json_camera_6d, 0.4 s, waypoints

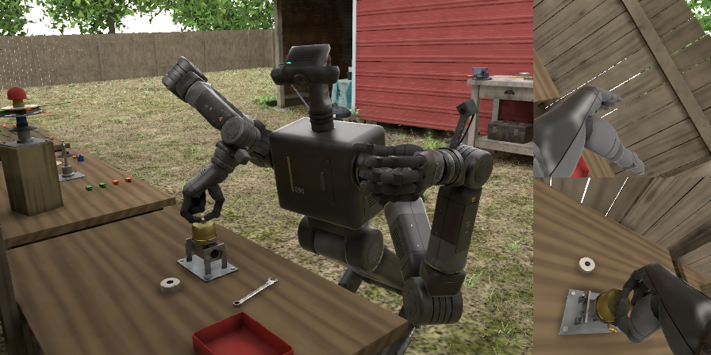R -147 106 1114, 5 96 28, -97 12 -23, 0, tips 16 38 106, 19 58 107, 6 44 69, -10 41 61, -21 40 55. L 153 -32 745, -99 -14 2, 6 -29 96, 96, tips 15 12 123, 21 -106 124, 4 -106 125, -13 -107 122, -28 -104 102. Base. Camera 1378, -4 -96 -28
{"right": {"position": [-0.147, 0.106, 1.114], "rotation": [0.251, 0.262, -0.932, -0.967, 0.116, -0.227], "gripper": 0.000, "thumb": [0.016, 0.038, 0.106], "index": [0.019, 0.058, 0.107], "middle": [0.006, 0.044, 0.069], "ring": [-0.010, 0.041, 0.061], "little": [-0.021, 0.040, 0.055]}, "left": {"position": [0.153, -0.032, 0.745], "rotation": [0.123, -0.947, -0.296, 0.063, -0.290, 0.955], "gripper": 0.096, "thumb": [0.015, 0.012, 0.123], "index": [0.021, -0.106, 0.124], "middle": [0.004, -0.106, 0.125], "ring": [-0.013, -0.107, 0.122], "little": [-0.028, -0.104, 0.102]}, "base": [0.000, 0.000, 0.000]}

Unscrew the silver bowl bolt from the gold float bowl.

{"right": {"position": [-0.149, 0.106, 1.112], "rotation": [0.907, 0.081, -0.413, -0.418, 0.278, -0.865], "gripper": 0.000, "thumb": [0.020, 0.052, 0.098], "index": [0.021, 0.046, 0.099], "middle": [0.006, 0.044, 0.065], "ring": [-0.010, 0.041, 0.058], "little": [-0.021, 0.040, 0.052]}, "left": {"position": [0.152, -0.032, 0.745], "rotation": [0.122, -0.948, -0.295, 0.062, -0.289, 0.955], "gripper": 0.096, "thumb": [0.015, 0.012, 0.123], "index": [0.021, -0.106, 0.124], "middle": [0.004, -0.106, 0.125], "ring": [-0.013, -0.107, 0.122], "little": [-0.028, -0.104, 0.102]}, "base": [0.000, 0.000, 0.000]}
